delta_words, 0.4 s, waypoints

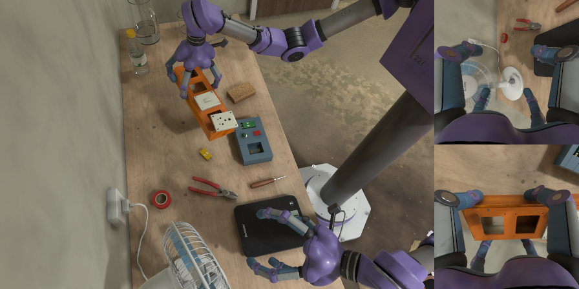R -87 783 716, -12 99 -6, -28 -9 -95, 127, tips 0 -78 179, 69 -9 179, -7 69 179, -68 8 178. L 133 746 154, -77 52 38, 59 34 73, 137, tips 0 79 179, 78 0 179, 0 -78 179, -78 0 179. Camera 947, 0 86 50, 100 0 0

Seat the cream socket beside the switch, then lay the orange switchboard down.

R right 12 up 3 near 95 tipnear 1 cw 1 close 15t499518498i471528493m527473493r525472494 L left 25 up 46 away 57 tipnear 12 cw 20 tipright 2 open 1t500500500i500500500m500500500r500500500
